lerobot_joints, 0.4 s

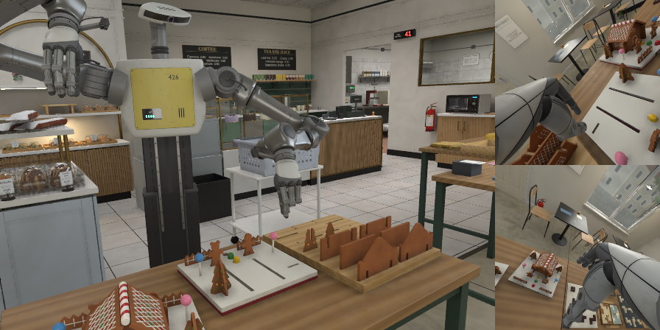R joints 86 70 -55 106 -104 86 -125, 603 -200 1323, 0 0 -100, 100 0 0, 104, tips 9 -10 133, 25 112 135, 7 113 135, -11 113 131. L joints 14 59 -38 125 22 -63 54, 558 306 973, 7 -3 -100, -99 12 -7, 8, tips 16 -33 134, 16 -68 135, 7 -47 80, -11 -43 71. Torso joints 861. Base. Camera 1492 -14 1298, -96 22 -19, 23 97 -4
{"right_j1.pos": 86.4, "right_j2.pos": 69.5, "right_j3.pos": -54.9, "right_j4.pos": 106.0, "right_j5.pos": -103.6, "right_j6.pos": 86.5, "right_j7.pos": -124.6, "right_grip.pos": 100, "right_thumb_x.pos": 8.8, "right_thumb_y.pos": -10.0, "right_thumb_z.pos": 133.1, "right_index_x.pos": 24.9, "right_index_y.pos": 112.2, "right_index_z.pos": 134.9, "right_middle_x.pos": 6.5, "right_middle_y.pos": 112.7, "right_middle_z.pos": 135.3, "right_ring_x.pos": -11.4, "right_ring_y.pos": 113.1, "right_ring_z.pos": 131.3, "left_j1.pos": 13.9, "left_j2.pos": 59.3, "left_j3.pos": -37.9, "left_j4.pos": 125.3, "left_j5.pos": 21.9, "left_j6.pos": -62.7, "left_j7.pos": 54.2, "left_grip.pos": 8, "left_thumb_x.pos": 15.7, "left_thumb_y.pos": -33.3, "left_thumb_z.pos": 134.3, "left_index_x.pos": 16.5, "left_index_y.pos": -68.3, "left_index_z.pos": 135.1, "left_middle_x.pos": 7.1, "left_middle_y.pos": -46.5, "left_middle_z.pos": 79.9, "left_ring_x.pos": -10.9, "left_ring_y.pos": -43.2, "left_ring_z.pos": 71.1, "t1.pos": 861.1, "forward.pos": 0.0, "left.pos": 0.0, "turn_left.pos": 0.0}

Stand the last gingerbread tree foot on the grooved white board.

{"right_j1.pos": 86.4, "right_j2.pos": 69.5, "right_j3.pos": -55.0, "right_j4.pos": 105.9, "right_j5.pos": -103.7, "right_j6.pos": 86.5, "right_j7.pos": -124.6, "right_grip.pos": 100, "right_thumb_x.pos": 8.8, "right_thumb_y.pos": -9.9, "right_thumb_z.pos": 133.1, "right_index_x.pos": 24.9, "right_index_y.pos": 112.2, "right_index_z.pos": 134.9, "right_middle_x.pos": 6.5, "right_middle_y.pos": 112.7, "right_middle_z.pos": 135.4, "right_ring_x.pos": -11.4, "right_ring_y.pos": 113.0, "right_ring_z.pos": 131.4, "left_j1.pos": 0.8, "left_j2.pos": 57.7, "left_j3.pos": -30.1, "left_j4.pos": 125.1, "left_j5.pos": 9.8, "left_j6.pos": -72.8, "left_j7.pos": 71.5, "left_grip.pos": 7, "left_thumb_x.pos": 15.6, "left_thumb_y.pos": -33.5, "left_thumb_z.pos": 134.3, "left_index_x.pos": 16.3, "left_index_y.pos": -68.1, "left_index_z.pos": 135.1, "left_middle_x.pos": 6.3, "left_middle_y.pos": -46.2, "left_middle_z.pos": 79.4, "left_ring_x.pos": -10.9, "left_ring_y.pos": -43.2, "left_ring_z.pos": 71.1, "t1.pos": 861.1, "forward.pos": 0.0, "left.pos": -0.1, "turn_left.pos": 0.0}
